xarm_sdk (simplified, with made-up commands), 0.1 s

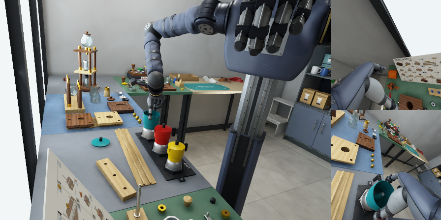R 91 -435 140, 0 0 -100, -91 -42 0, 94, tips 15 -8 124, 23 101 126, 6 102 125, -10 40 66, -22 40 59. L 631 39 536, 0 0 -100, -100 0 0, 96, tips 15 12 123, 21 -106 124, 4 -106 125, -13 -107 122, -28 -104 102. Base. Camera 949 85 538, -83 -43 -35, -50 86 11
right.set_servo_cartesian([90.6, -435.0, 140.0, 180.0, 0.0, -65.0])
right.set_gripper_position(831)
right.move_thumb(15.2, -7.7, 124.1)
right.move_index(23.4, 100.9, 125.9)
right.move_middle(6.3, 101.5, 125.4)
right.move_ring(-9.8, 40.4, 65.8)
right.move_little(-21.7, 39.6, 59.2)
left.set_servo_cartesian([630.8, 39.1, 536.0, 179.9, 0.0, -89.9])
left.set_gripper_position(850)
left.move_thumb(15.1, 12.0, 123.1)
left.move_index(21.1, -105.7, 124.2)
left.move_middle(4.0, -106.2, 125.3)
left.move_ring(-12.5, -106.9, 121.5)
left.move_little(-28.1, -104.4, 102.2)
base.move(0.0, 0.0, 0.0)

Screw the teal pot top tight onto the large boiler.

right.set_servo_cartesian([89.7, -435.1, 133.8, 180.0, 0.0, -65.5])
right.move_index(23.4, 100.9, 126.0)
right.move_middle(6.3, 102.0, 125.3)
right.move_ring(-9.8, 40.4, 66.0)
right.move_little(-21.5, 39.6, 59.3)
left.set_servo_cartesian([630.2, 39.4, 536.2, 179.9, 0.0, -89.9])
base.move(0.1, -0.1, 0.0)
